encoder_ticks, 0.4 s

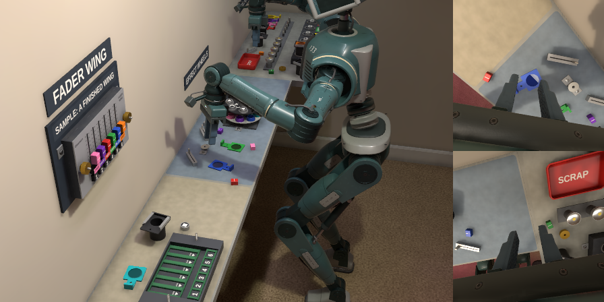R joints 105 62 -82 115 -73 107 -124, 383 -268 1018, -1 0 -100, 0 -100 0, 32. L joints 105 86 -88 107 -91 103 -127, 383 471 981, 9 10 -99, 55 -84 -3, 32. Torso joints 314. Base. Camera -32 1954 1885, 20 -83 -53, -97 -24 0
3247,2753,1117,3352,1212,3261,633,32,3243,3029,1052,3264,1009,3224,598,32,314,0,0,2048

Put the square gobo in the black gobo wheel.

3247,2753,1117,3353,1212,3261,633,32,3220,3083,1079,3114,933,3198,492,32,314,0,0,2048
